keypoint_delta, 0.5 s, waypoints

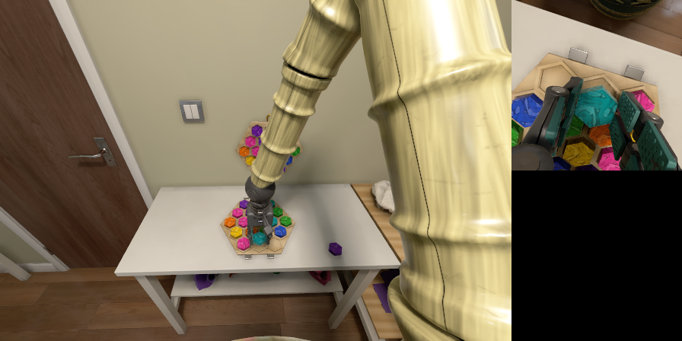R 13 596 418, 0 100 0, -100 0 -4, 43. Base. Head -13 36. Camera 660, 0 59 81, 100 0 0

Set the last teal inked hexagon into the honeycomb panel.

R500513499493499500508499501 B500500500
